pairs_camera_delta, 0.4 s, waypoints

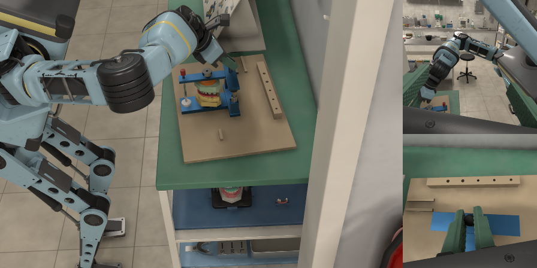R 82 -192 1383, 64 37 67, 34 64 -68, 12. L -146 -582 1369, -11 75 -65, -96 8 26, 110. Camera 990, -6 -71 -70

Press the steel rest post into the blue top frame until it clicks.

R: position x=+0 y=+4 z=+4 rotation rx=+0.4 ry=+0.8 rz=+0.3 grip=-12 | L: position x=+0 y=+0 z=+0
